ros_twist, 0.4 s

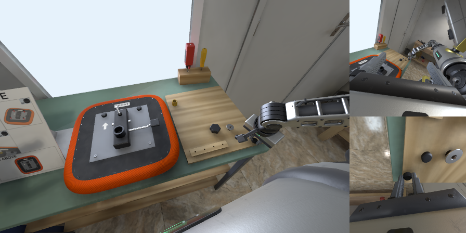R 255 -436 38, 9 -33 -94, 97 23 1, 21. L 277 279 416, 21 -98 -7, -96 -22 17, 110. Base. Head -21 50. Camera 112 -28 518, 60 -23 -77, -36 -93 0

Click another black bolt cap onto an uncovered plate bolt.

right_twist: {linear: {x: 0.035, y: 0.094, z: 0.137}, angular: {x: 0.07, y: 0.10, z: 0.48}}
right_gripper: {position: 0.001}
left_twist: {linear: {x: 0.000, y: 0.000, z: 0.000}, angular: {x: 0.00, y: 0.00, z: 0.00}}
left_gripper: {position: 0.110}
cmd_vel: {linear: {x: 0.000, y: 0.000}, angular: {z: 0.000}}
head: {pan: 0.00, tilt: 0.00}
